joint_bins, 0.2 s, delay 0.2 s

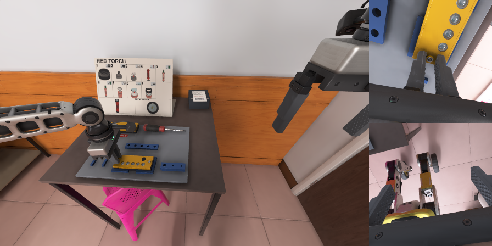R joints 129 57 -92 123 -55 103 -110, 301 -206 313, 0 0 -100, 0 -100 0, 110. L joints 84 64 -97 116 82 -79 -31, 385 268 52, 0 0 -100, -99 -12 0, 14. Torso joints 380. Base. Camera 124 5 461, 75 5 -66, 6 -100 0

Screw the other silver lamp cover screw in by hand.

128 128 128 128 128 128 128 255 123 128 134 126 128 125 216 33 128 128 128 128
